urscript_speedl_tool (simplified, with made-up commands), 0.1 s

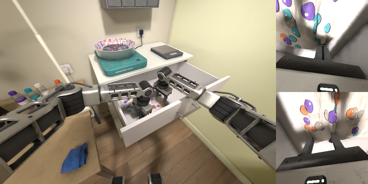R 162 477 437, 10 99 9, -63 0 78, 56. L 12 491 298, -10 99 -9, 63 0 -77, 2. Base. Camera 1275, 0 69 72, 100 0 0

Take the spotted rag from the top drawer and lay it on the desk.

right: speedl(in_tool([0.013, -0.028, 0.069, 0.00, -0.01, 0.04]), a=5)
right: rq_move(124)
left: speedl(in_tool([0.000, 0.000, 0.000, 0.00, 0.00, 0.00]), a=5)
left: rq_move(251)
set_base([0.000, 0.000, 0.00])
